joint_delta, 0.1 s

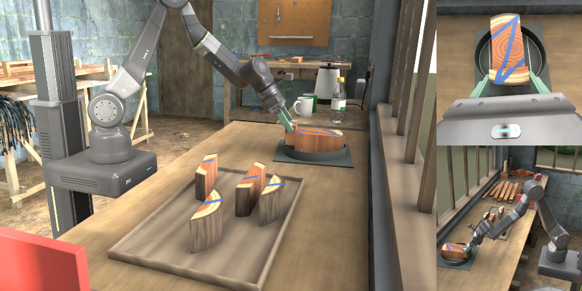R joints -32 40 92 -42 21 -120, 638 237 94, 57 7 -82, 12 -99 0, 79. Torso joints 399. Base. Camera 861 -1008 402, -35 89 -29, 93 37 0

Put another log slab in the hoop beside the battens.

R504511512459481541490
